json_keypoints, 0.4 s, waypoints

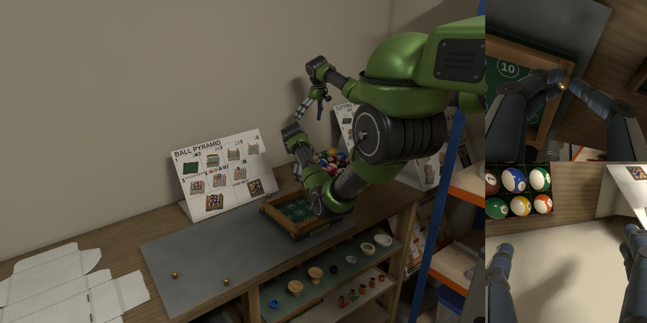R 832 -214 288, 16 31 -94, -10 95 30, 126, tips 0 -75 146, 12 74 147, -12 74 147. L 638 -23 102, 0 2 -100, 24 -97 -2, 6, tips 0 12 144, 12 -11 146, -12 -12 146. Base. Camera -251 716 741, 80 -42 -43, -49 -87 -8
{"right": {"points": [812.9, -251.7, 400.5, 839.7, -283.5, 266.3, 824.4, -144.9, 309.9], "thumb": [0.0, -74.9, 145.6], "index": [11.5, 73.7, 146.7], "middle": [-11.5, 73.7, 146.7]}, "left": {"points": [637.4, -25.8, 221.8, 641.0, -35.9, 101.6, 634.9, -10.6, 102.1], "thumb": [0.0, 11.8, 143.9], "index": [11.5, -10.6, 145.7], "middle": [-11.5, -11.9, 146.0]}, "base": [0.0, 0.0, 0.000]}

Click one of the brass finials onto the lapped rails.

{"right": {"points": [812.8, -251.9, 400.5, 839.7, -283.7, 266.3, 824.4, -145.2, 309.9], "middle": [-11.5, 73.6, 146.8]}, "left": {"points": [637.7, -32.5, 205.0, 641.5, -33.6, 84.6, 636.8, -14.2, 85.9], "thumb": [0.0, 2.2, 139.9], "index": [11.5, -3.8, 142.6], "middle": [-11.5, -2.3, 142.0]}, "base": [0.2, 0.2, 0.000]}
